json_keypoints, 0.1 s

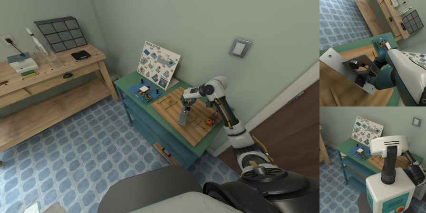R 477 -307 145, 16 -7 -98, 55 83 3, 6, tips 15 36 124, 23 57 125, 6 57 125, -10 43 56, -22 42 51. Base. Head -15 48. Camera 82 -25 655, 62 -17 -76, -26 -97 0
{"arm": {"points": [458.0, -299.2, 262.8, 470.2, -318.1, 144.3, 484.3, -296.7, 145.1], "thumb": [14.9, 36.0, 124.4], "index": [23.3, 56.7, 125.2], "middle": [5.7, 56.7, 124.9], "ring": [-10.4, 43.1, 55.6], "little": [-21.9, 41.6, 50.9]}, "base": [0.0, 0.0, 0.000], "head": [-0.260, 0.837]}

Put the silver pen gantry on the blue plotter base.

{"arm": {"points": [467.8, -301.1, 269.0, 477.8, -321.5, 150.8, 491.5, -306.9, 151.1], "thumb": [17.2, 55.7, 116.8], "index": [21.5, 47.1, 121.5], "middle": [5.4, 48.2, 121.1], "ring": [-10.6, 43.5, 55.4], "little": [-21.5, 41.6, 50.9]}, "base": [0.0, -0.1, 0.000]}
